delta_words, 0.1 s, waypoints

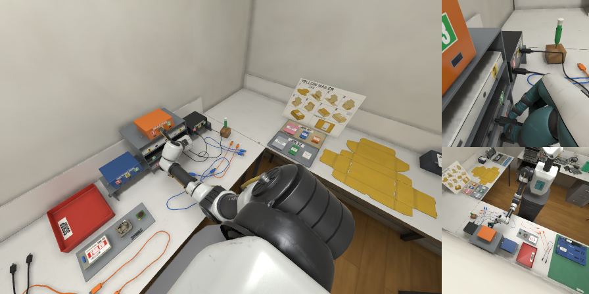R -236 629 591, -46 76 46, 71 0 71, 1, tips 15 34 125, 16 56 126, 7 45 63, -10 43 56, -22 42 51. Base. Head -50 48. Camera 748, 0 75 67, 100 0 0

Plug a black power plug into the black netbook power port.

R left 4 down 1 tipaway 1 cw 3 tipleft 1 close 1t505537482i508463479m500500501r500499501l501500501 B500500500 E501500
